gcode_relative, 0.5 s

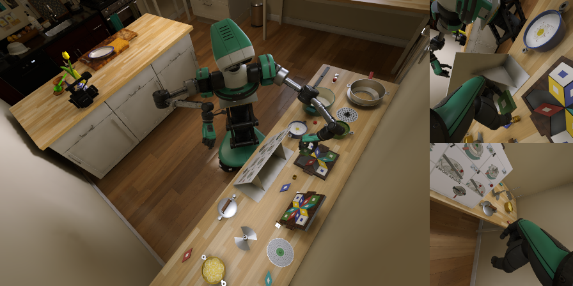R 475 -228 247, 12 -43 -89, 97 26 0, 28, tips 15 17 124, 15 77 125, 6 44 74, -10 40 66, -21 39 60. L 570 315 153, 35 -23 -91, 70 71 9, 28, tips 16 -17 124, 15 -76 125, 6 -45 62, -10 -43 56, -22 -42 51. Base. Camera 1162 -55 1260, -56 -11 -82, 8 98 -19

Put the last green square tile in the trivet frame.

T1 G91 G1 X0.0 Y0.0 Z0.0 A0.0 B0.0 C0.0 S28.5
T2 G91 G1 X-0.2 Y4.2 Z-74.5 A0.1 B0.0 C0.5 S13.2
